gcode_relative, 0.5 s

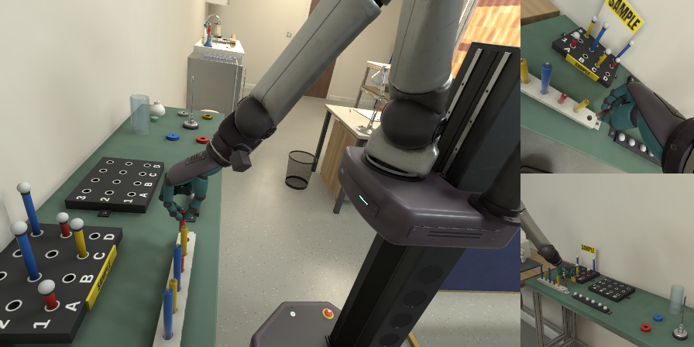R 499 56 929, 1 0 -100, 100 -1 1, 1, tips 17 41 124, 22 57 123, 3 58 121, -10 40 66, -22 39 59. Base. Camera 455 516 1283, -17 -87 -47, -98 11 15

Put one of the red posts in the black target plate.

G91 G1 X58.2 Y-88.4 Z8.0 A0.1 B-2.5 C0.0 S0.0
